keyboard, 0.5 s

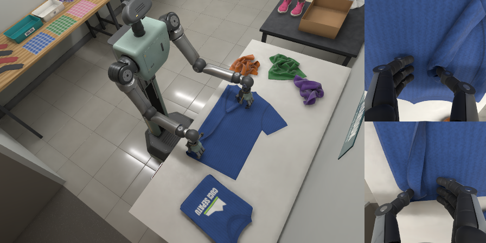R -116 1436 660, -3 100 3, 82 4 -57, 47, tips 0 -33 145, 23 32 146, 0 32 147, -23 32 146. L 246 1436 1020, -3 100 2, -83 -4 55, 47, tips 0 33 145, 23 -32 146, 0 -32 147, -23 -32 147. Base. Camera 2266, -12 84 53, 99 14 0

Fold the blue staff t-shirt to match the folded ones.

R> d28 r2 s19 k2 l3 L> d28 r2 s19 k2 l3
